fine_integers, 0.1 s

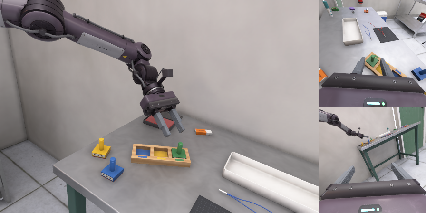R 340 -67 796, 28 96 -7, 92 -29 -27, 110. L 532 676 878, 80 -22 -56, -27 -96 0, 45. Camera 774 227 1176, -51 76 -41, 79 60 12
33967,-6735,79613,-15663,-8605,-11828,11000,53242,67629,87782,26414,-3612,14059,4489

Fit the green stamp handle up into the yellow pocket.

33956,-6762,79612,-15649,-8604,-11840,11000,53249,67549,87839,26406,-3622,14065,4489
